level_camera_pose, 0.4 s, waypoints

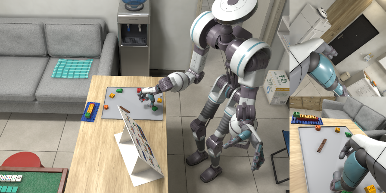R 9 1547 1570, -18 97 -18, -72 0 69, 26, tips 24 26 133, 25 91 135, 9 55 92. L 415 1092 796, -71 16 -69, -70 0 71, 119, tips 21 14 152, 30 -130 154, 6 -130 154. Base. Camera 1616, 0 68 73, 100 0 0
R502887643482597482428500569026t500500500i500500500m500500500 L604773449429516431430500571119t500500500i500500500m500500500 B500500500

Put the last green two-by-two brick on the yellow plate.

R518892645484598486432500574026m500500499
